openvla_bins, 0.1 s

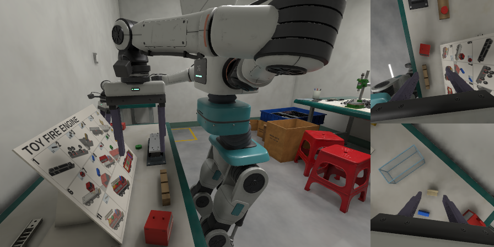R -478 40 1015, -13 98 16, -69 -21 70, 70. L -110 63 441, 2 95 30, -98 7 -17, 90. Base. Camera 395, -1 -95 -30

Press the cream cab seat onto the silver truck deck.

127 135 129 128 128 128 139 128 128 128 128 128 128 179 128 128 128
